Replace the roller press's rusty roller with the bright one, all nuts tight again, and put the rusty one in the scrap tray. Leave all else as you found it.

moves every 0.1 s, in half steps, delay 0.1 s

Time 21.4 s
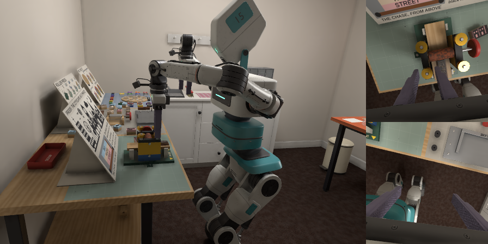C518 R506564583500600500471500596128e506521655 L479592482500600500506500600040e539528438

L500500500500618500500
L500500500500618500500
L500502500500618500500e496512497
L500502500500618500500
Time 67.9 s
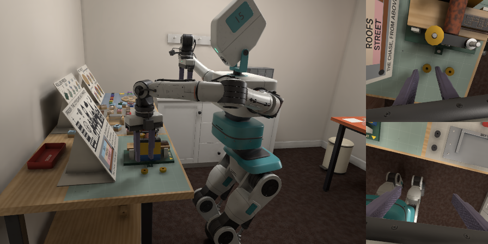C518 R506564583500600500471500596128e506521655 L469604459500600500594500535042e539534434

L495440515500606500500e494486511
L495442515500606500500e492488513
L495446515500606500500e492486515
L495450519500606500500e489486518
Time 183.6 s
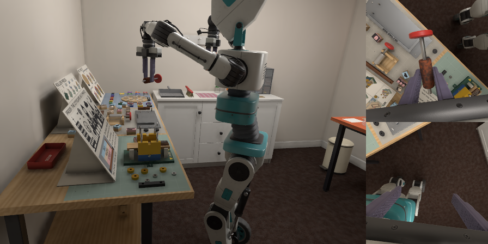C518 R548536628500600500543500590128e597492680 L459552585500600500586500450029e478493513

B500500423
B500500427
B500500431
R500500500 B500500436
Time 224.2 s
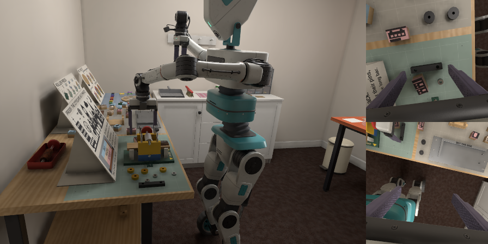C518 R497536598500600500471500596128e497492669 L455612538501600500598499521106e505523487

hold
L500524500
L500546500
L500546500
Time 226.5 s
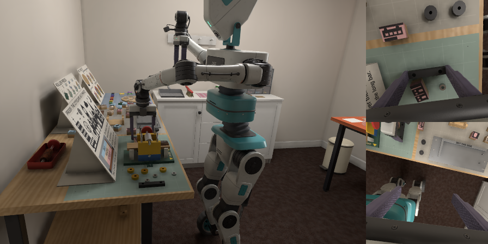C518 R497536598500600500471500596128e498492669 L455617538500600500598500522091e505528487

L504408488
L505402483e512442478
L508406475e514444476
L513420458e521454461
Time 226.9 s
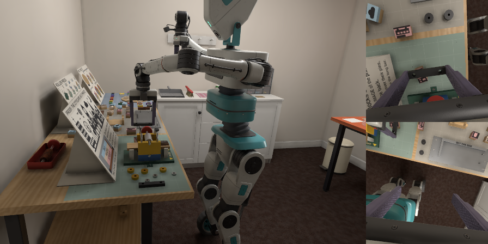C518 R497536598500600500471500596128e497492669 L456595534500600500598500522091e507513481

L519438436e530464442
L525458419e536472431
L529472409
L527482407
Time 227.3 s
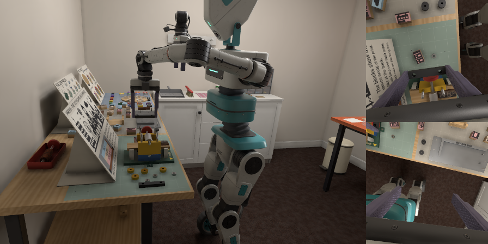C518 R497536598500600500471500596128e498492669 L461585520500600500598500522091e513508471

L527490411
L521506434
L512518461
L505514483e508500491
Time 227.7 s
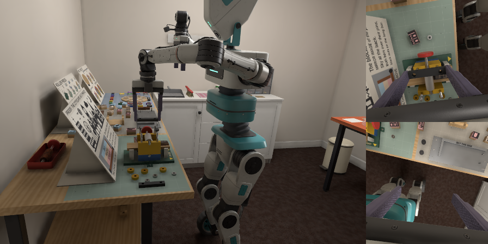C518 R497536598500600500471500596128e498492669 L466585503500600500598499522091e523508455

hold
L500500500
hold
hold
hold
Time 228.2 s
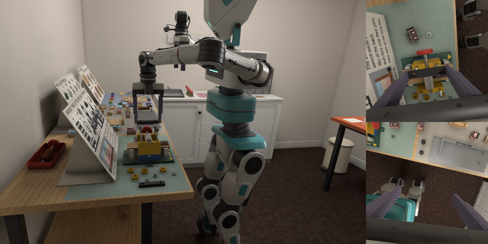C518 R497536598500600500471500596128e497492669 L466585503501600500598499522091e523508455

L498516500
L498532500
L498536500
L500532500
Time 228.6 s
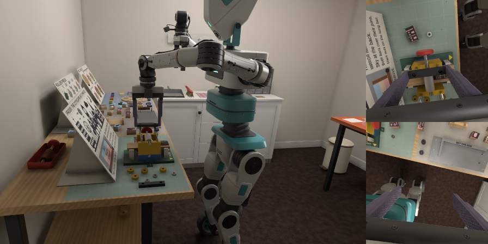C518 R497536598500600500471500596128e497492669 L466591502501600500598499522091e522510455

L500532500
L500526500
L500516500
hold
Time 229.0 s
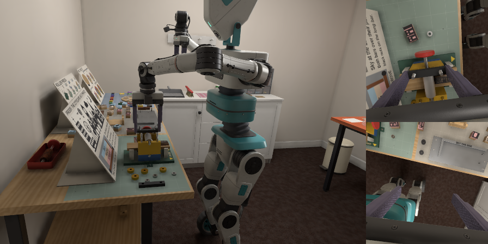C518 R497536598500600500471500596128e498492669 L466596502501600500598499522091e522513455

hold
hold
L500506500
L500512500500500500515
hold
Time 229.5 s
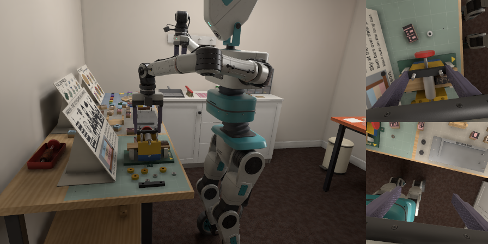C518 R497536598500600500471500596128e497492669 L466598502501600500598499522091e521514455

L500502500
hold
hold
hold
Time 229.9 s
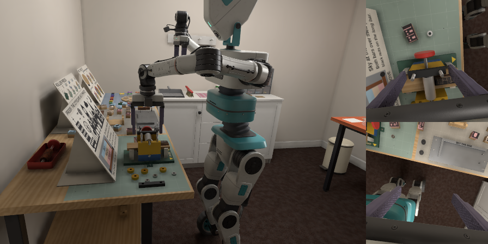C518 R497536598500600500471500596128e497492669 L466598502501600500598499522106e521514455

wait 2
L500482500e502484502
L500462500
L500448500
L500440498
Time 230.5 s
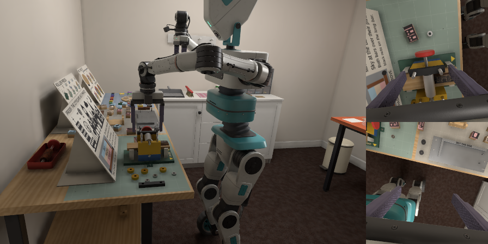C518 R497536598500600500471500596128e497492669 L466593503501600500598499522106e522510455

L503434482
L506436461
L514460427e543482462
L518484400e555494450
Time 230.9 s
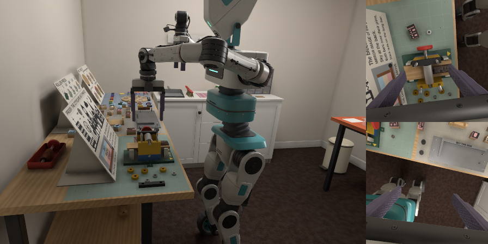C518 R497536598500600500471500596128e498492669 L467579496500600500598500522106e528505450

L523498386e557510447
L523502384e559512451
L523502386e555510458
L522502388
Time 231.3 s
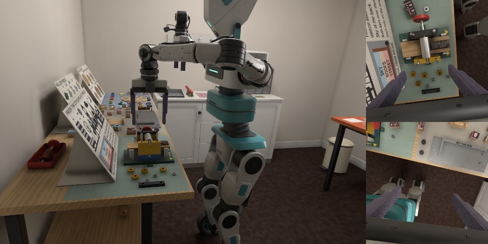C518 R497536598500600500471500596128e498492669 L472578472500600500598499522106e541507439

L522514390
L521534398
L515564419
L509590443e514532488
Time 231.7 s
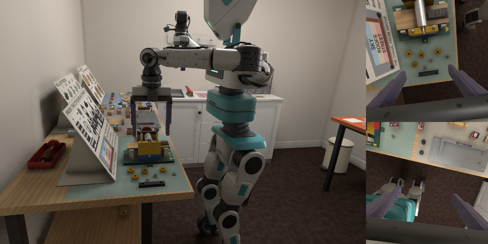C518 R497536598500600500471500596128e498492669 L476582451501600501598499522106e549512434

L507604455e505532493
L507602459e503536494
L508582465e501530496
L506558477
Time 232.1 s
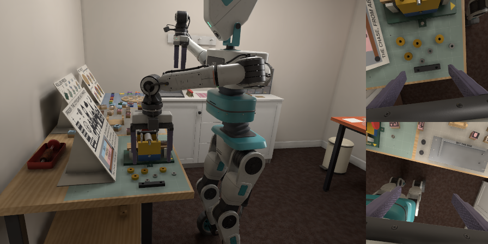C518 R497536598500600500471500596128e498492669 L478603440501600500598499522106e551519432

L502530488
hold
hold
hold
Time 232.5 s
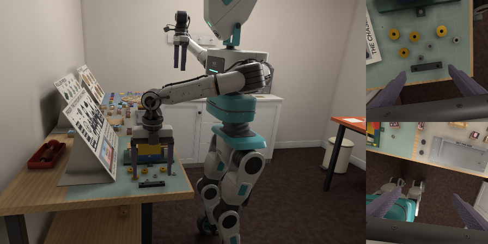C518 R497536598500600500471500596128e497492669 L479611436501600500598499522106e551522432

L500500500
L500504500
L500526502
L499546504
L499546504
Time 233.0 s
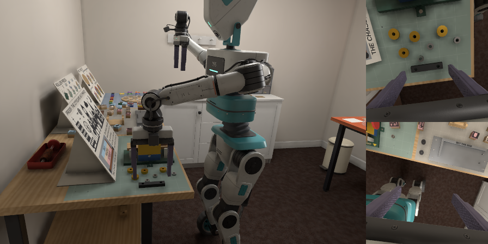C518 R497536598500600500471500596128e497492669 L479613436501600500598499522106e550523432

L500536502
L498520500
hold
hold
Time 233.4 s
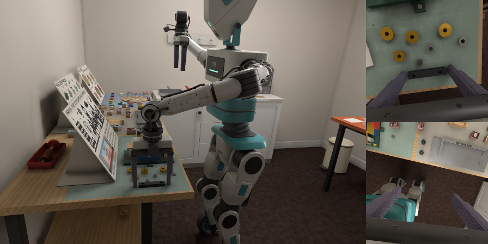C518 R497536598500600500471500596128e497492669 L479621437501600500598499522106e548527433

L502500500500500500460
L502500500500500500460
L500500500500500500460
hold
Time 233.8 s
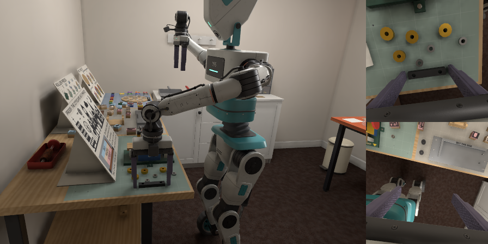C518 R497536598500600500471500596128e497492669 L479621437501600500598499522093e549527433

L500500500500500500460
L500500500500500500490
L500500500500500500490
L500500500500500500490
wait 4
L500474500
L499444504
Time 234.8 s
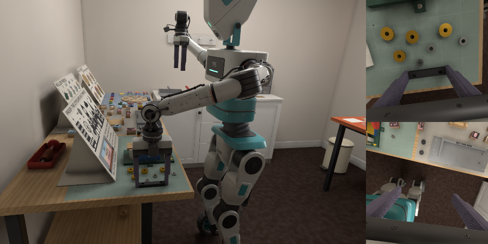C518 R497536598500600500471500596128e497492669 L479619437501600500598499522091e549526433

L497424520e511464498
L494418539500502500500e502458502
L489416553
L490420561
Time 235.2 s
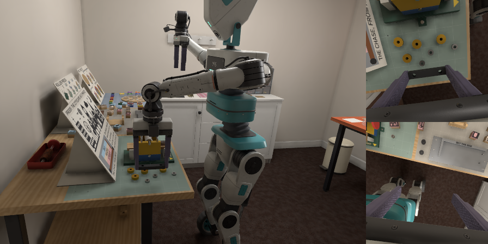C518 R497536598500600500471500596128e497492669 L478604443500600500598500521091e550520432

L490424563
L487428567
L485442577
L484460589e463472526
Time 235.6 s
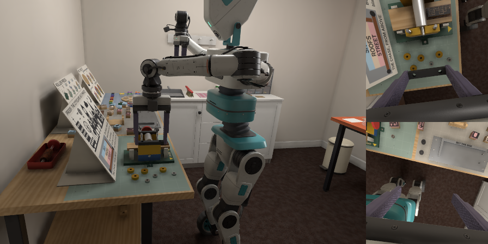C518 R497536598500600500471500596128e497492669 L475586459500600499598500521091e545512436

L483476594e456476531
L483486592e456486531
L489504569e466496525
L493518541
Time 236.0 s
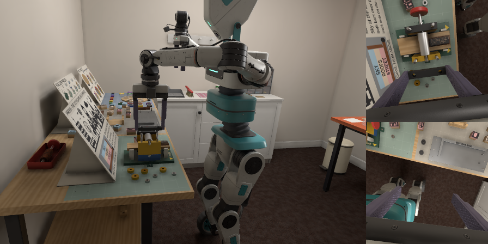C518 R497536598500600500471500596128e497492669 L471583478500600499598500521091e536508442

L497516518
hold
hold
hold
hold
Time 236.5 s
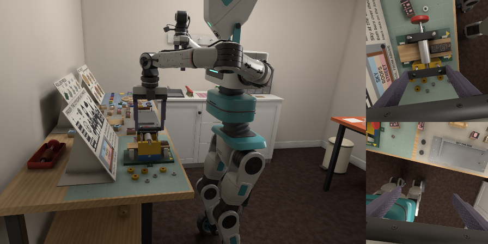C518 R497536598500600500471500596128e498492669 L471585481500600500598500521091e535509443

L500516500
L500532502
L500536502
L500534500500498500500
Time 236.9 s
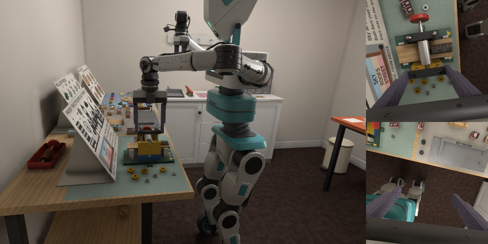C518 R497536598500600500471500596128e498492669 L471590481500600500598500521091e535511443

L500530500
L502526500
L500516500
hold
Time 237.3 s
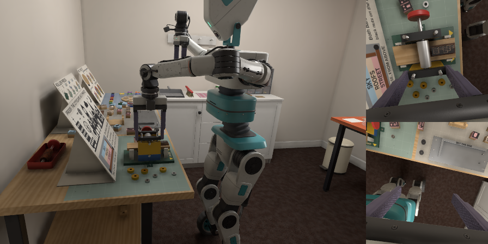C518 R497536598500600500471500596128e498492669 L471596481500600500598500522091e534514443

hold
hold
L500506500
L500512500500500500515
L500510500
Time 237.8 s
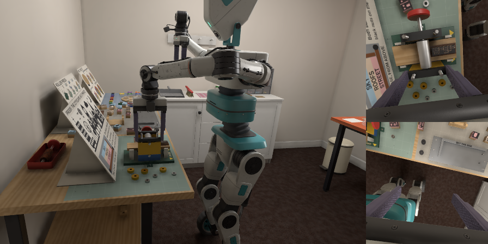C518 R497536598500600500471500596128e498492669 L471598481500600500598500522091e534515443

hold
hold
hold
hold
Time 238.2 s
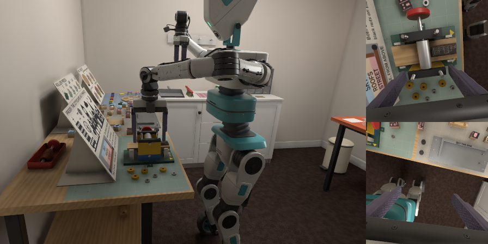C518 R497536598500600500471500596128e498492669 L471598481500600500598500522106e534515443

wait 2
L500480500
L500462500e504474503
L500448500e506468503
L502440498500500500460
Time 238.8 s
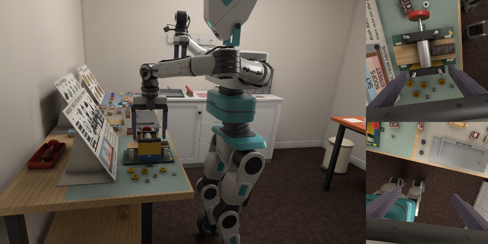C518 R497536598500600500471500596128e497492669 L471594481500600500598500522106e534513443

L512434490500500500460
L526436478500500500460
L550458455
L571488437500500498460
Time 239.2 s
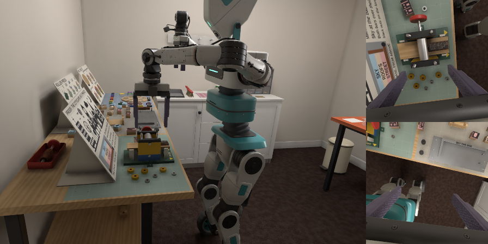C518 R497536598500600500471500596128e497492669 L474580478500600500598500522093e539507441

L578518432500500498462
L571540437e579522462
L554568454
L535592469
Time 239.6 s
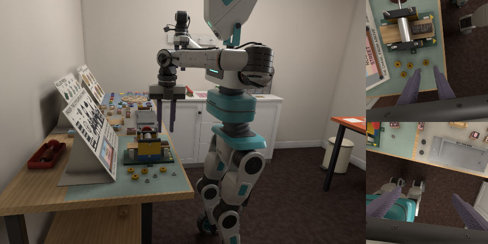C518 R497536598500600500471500596128e498492669 L489583464500600500598500522034e557511431

L526604476
L524600480
L519578485e509522495
L514556488
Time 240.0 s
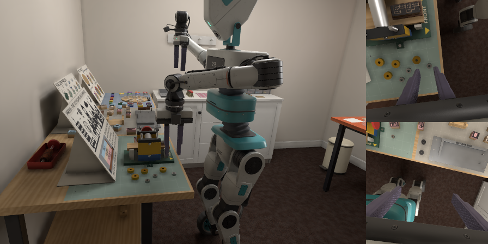C518 R497536598500600500471500596128e498492669 L497606458501600500598499522034e563520428

L507528493
L502508498
L500500500
hold
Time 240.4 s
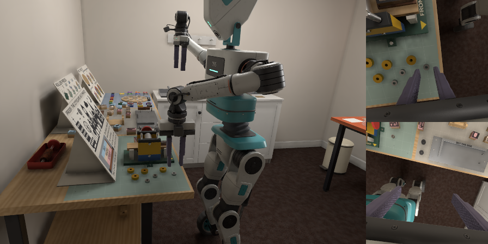C518 R497536598500600500471500596128e497492669 L498611457500600500598500522034e563521428

L500504500
L498524502
L498544502
L498546502
L500536500
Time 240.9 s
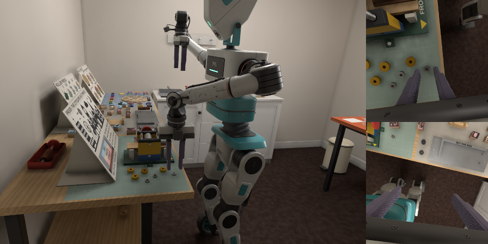C518 R497536598500600500471500596128e497492669 L498618457501600500598499522034e561524428

L500518500
hold
hold
L500500500500500500466
hold
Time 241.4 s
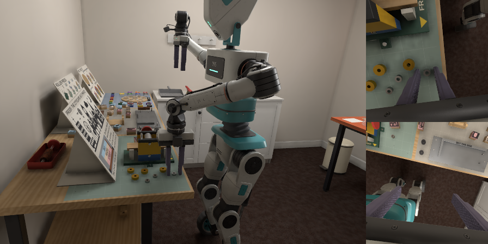C518 R497536598500600500471500596128e497492669 L498621457501600500598500522034e561525429

hold
hold
hold
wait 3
L500472500
